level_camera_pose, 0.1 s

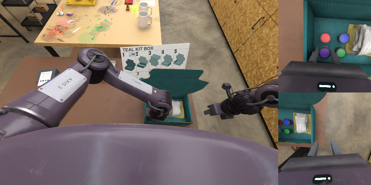R 370 568 173, 1 99 14, 99 -2 11, 42. L 87 692 202, 1 97 26, 100 1 -6, 38. Base. Camera 740, 0 89 45, 100 0 0
R593642293501599514599498511042 L522673301501597526600501494038 B500500500

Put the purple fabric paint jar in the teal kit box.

L522676301501597526600500494028
